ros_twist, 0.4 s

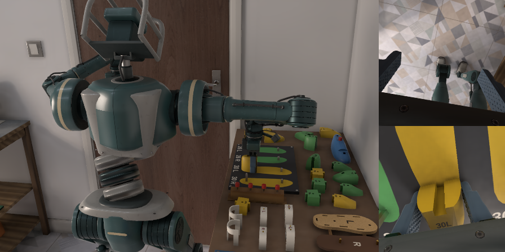R 272 -391 26, 0 1 -100, -100 1 0, 52. L 490 229 227, 0 0 -100, 0 -100 0, 110. Base. Camera -1069 -447 716, 91 21 -36, 21 -98 -4

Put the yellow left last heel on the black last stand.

right_twist: {linear: {x: 0.000, y: 0.000, z: 0.000}, angular: {x: 0.00, y: 0.00, z: 0.00}}
right_gripper: {position: 0.067}
left_twist: {linear: {x: 0.000, y: 0.000, z: 0.000}, angular: {x: 0.00, y: 0.00, z: 0.00}}
left_gripper: {position: 0.110}
cmd_vel: {linear: {x: 0.000, y: 0.000}, angular: {z: 0.000}}
